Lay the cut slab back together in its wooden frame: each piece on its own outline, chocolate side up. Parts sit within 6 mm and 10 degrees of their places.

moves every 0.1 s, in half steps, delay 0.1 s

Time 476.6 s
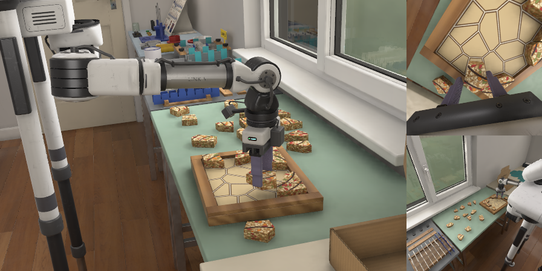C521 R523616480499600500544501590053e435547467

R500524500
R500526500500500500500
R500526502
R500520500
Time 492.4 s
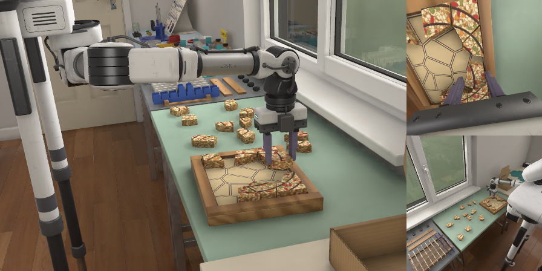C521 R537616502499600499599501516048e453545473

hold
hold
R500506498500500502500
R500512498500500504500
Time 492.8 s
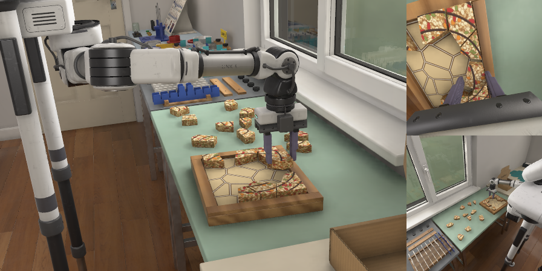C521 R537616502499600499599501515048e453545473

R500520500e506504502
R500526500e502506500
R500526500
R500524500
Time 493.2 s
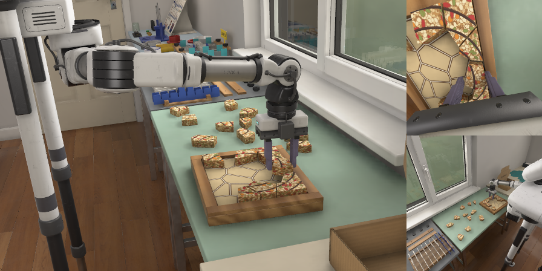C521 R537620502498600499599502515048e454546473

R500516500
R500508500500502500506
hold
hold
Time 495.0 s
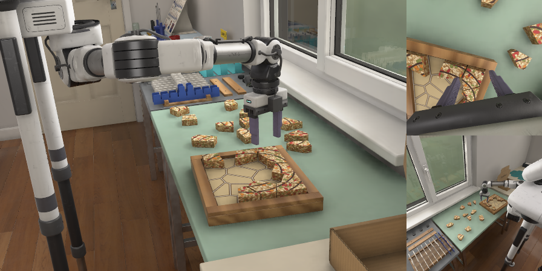C521 R532615538499600498578502562067e465543480

R484500622500450500500
R482502622500450500500
R482500622502448500500e563508565
R482500622502448500500e561504571
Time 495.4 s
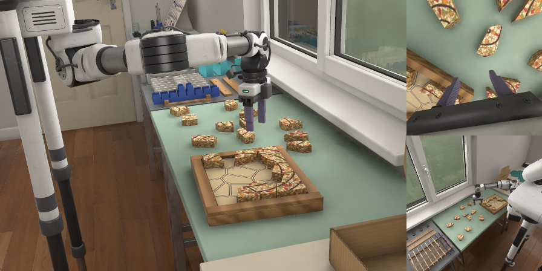C521 R527615568500600498544502590067e481545495

R484500622500450500500e562506579
R484500622500450500500e558510583
R482500622502448500500e552510587
R482500620502448502500e548508597
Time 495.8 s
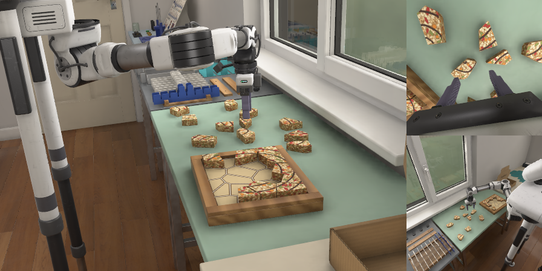C521 R524615595500600498506502600067e494546514

R482500620500448500500e542508599
R482500622500450500500e536512603
R482500622502450500500e528508605
R482500622502448500500e520506608
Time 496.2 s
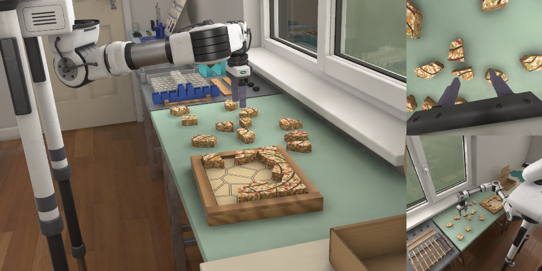C521 R520615618500600498472502596067e501548531

R482502620502450500500e514514612
R484508612502454500500e506516602
R486516598500458500500e500518594
R489526576500468500500e497522576
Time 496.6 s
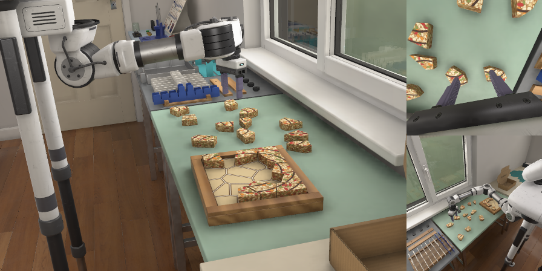C521 R516617647500600499435501576067e504551560

R493532554502478500500e497522554
R496522526502488500500
R500508508
hold
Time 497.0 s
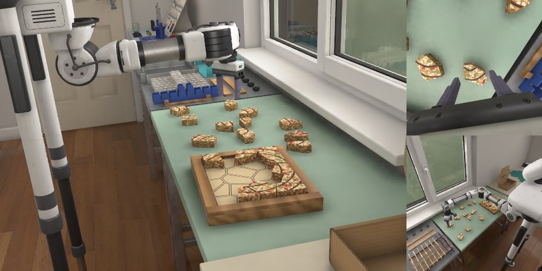C521 R515622657500600499425501566067e503554568

hold
R500512498500500498500
R502524500
R502532500
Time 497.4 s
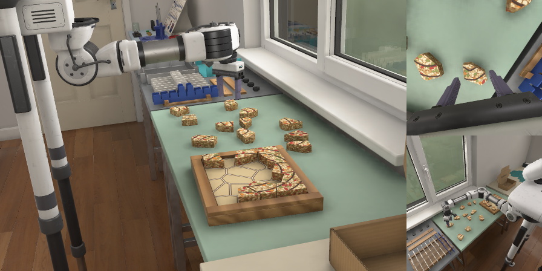C521 R515622657501600499425501566067e503555568

R500534500
R498526500
R500514500500500500497
hold
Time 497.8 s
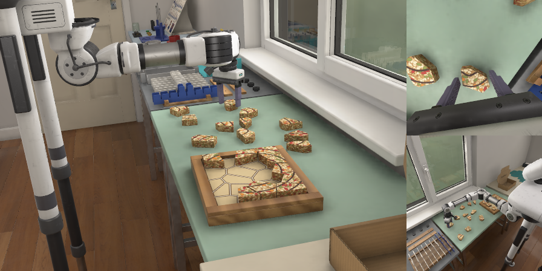C521 R515629657501600499425501566067e503559568

R500502500
hold
hold
R500500500500500500497
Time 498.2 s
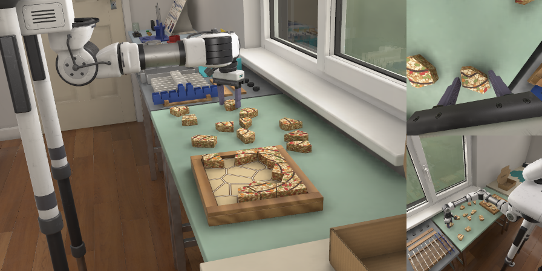C521 R515630657501600499425501566064e503559568

hold
R500500500500500500497
hold
R500500500500500500497
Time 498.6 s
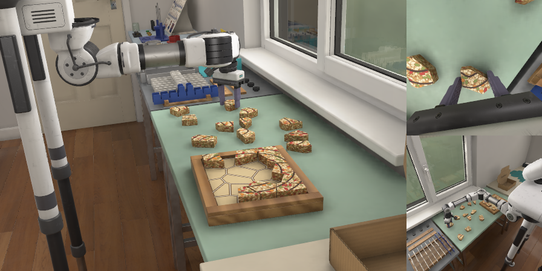C521 R515630657501600499425501566058e503559568

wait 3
R500500500500500500497
hold
hold
R500474500502500500500
R500446496502500502500e502468490
R502434474500502500500
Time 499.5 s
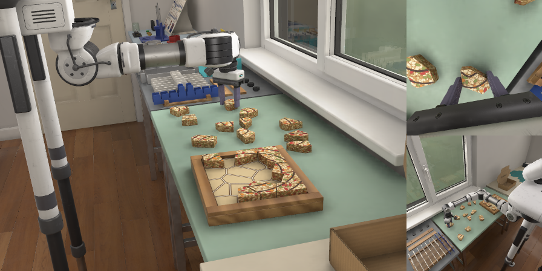C521 R515628657501600500425501566056e504558568

R503438448498506498500
R506458418500510500500e502474418
R510476392500512500500e498476392
R510490376498512500500e492488382
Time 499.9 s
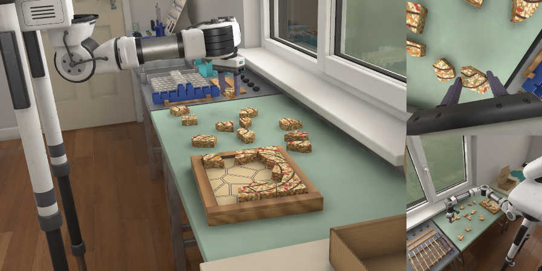C521 R516615646501600500428501569056e504551556

R510494372498512500500e484492378
R509500368500514502500e474494374
R509500368500514502500e464492377
R509500368498514500500e456492383
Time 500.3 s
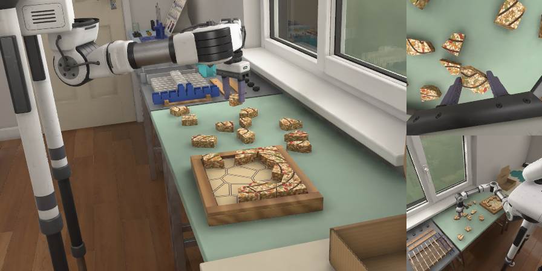C521 R518614619501600500435501576056e501548530

R509500368498514500500e448494389
R509500368498512500500e440496393
R510502370500512500500e434500401
R510500370500514502500e428500407
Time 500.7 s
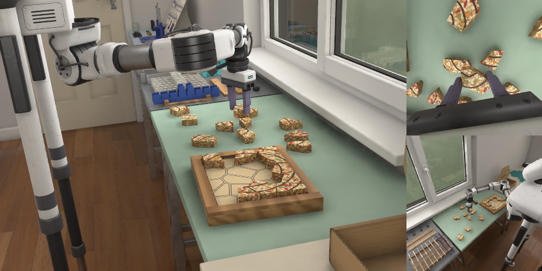C521 R520614590501600499443501582056e489547505

R510500370498514502500e424498415
R510500370498514500500e423498425
R510500370498514500500e421500431
R510500370500514500500e421498441
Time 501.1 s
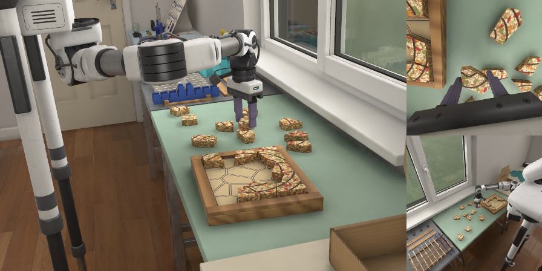C521 R522614558500600499453501588056e468547482

R510500370500512500500e423502449
R508500370498512500500e429502459
R508500372498514500500e435500467
R508500380500514500500e441500473
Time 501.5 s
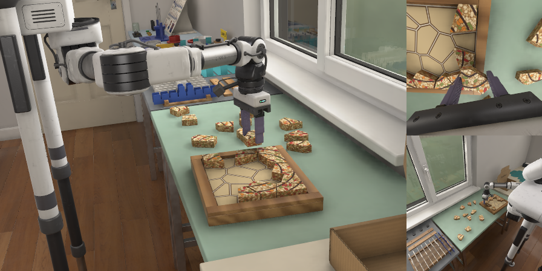C521 R524614533500600499460501592056e456548474

R508500394500512500500e456504481
R506506418498508500500e468506487
R503512442498506500500e480504492
R501508470
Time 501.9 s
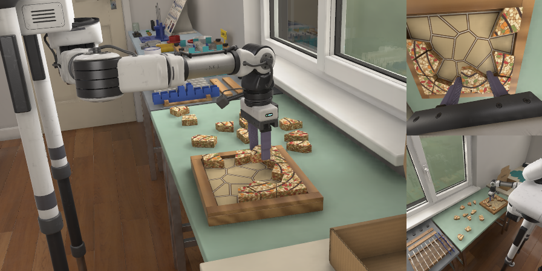C521 R526615508500600499469501595056e444549469

R502502490
hold
hold
hold
R500504500
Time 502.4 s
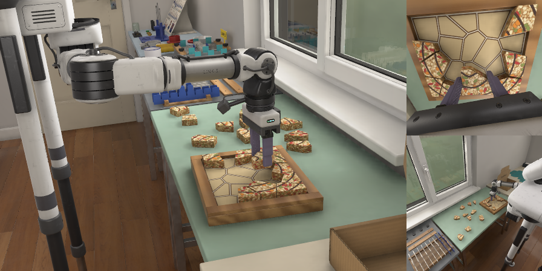C521 R526616506500600499470501595056e444549469

R500512502
R500520502
R500526500
R500526500
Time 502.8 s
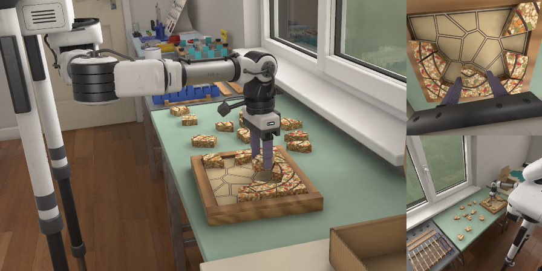C521 R526618506500600498470501595056e444550469

R500524500
R500516500
R500508500500500500506
hold
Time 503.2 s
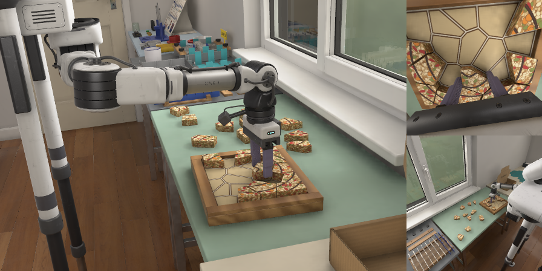C521 R526624506500600499470501595056e445553469

hold
hold
hold
hold
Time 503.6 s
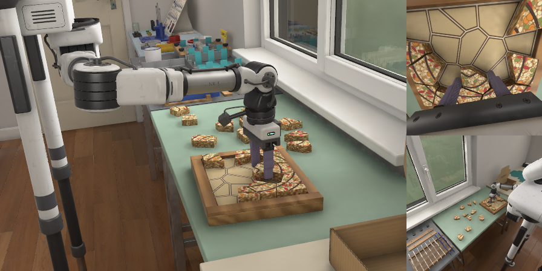C521 R526624506500600499470501595062e445553469

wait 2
R500480500502500500500
R498460504
R494460522500492500500e500472502
R491472546498482500504
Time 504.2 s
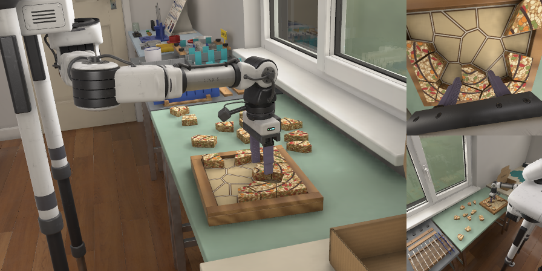C521 R526619506500600499470501595062e444552469

R487486576498474500500
R484492598500466500500
R480496610500460500500e546494521
R478498616500458502500e552490525
